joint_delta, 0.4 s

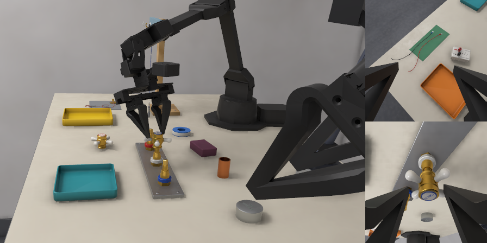R joints 40 27 82 28 72 -96, 366 -91 90, -28 36 -89, -79 -61 0, 42. L joints -40 -24 113 39 85 93, 334 535 277, 48 -41 -77, -70 -71 -6, 66. Camera 440 745 374, -15 -94 -29, -99 14 6

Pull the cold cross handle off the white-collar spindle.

R502509512503486494500
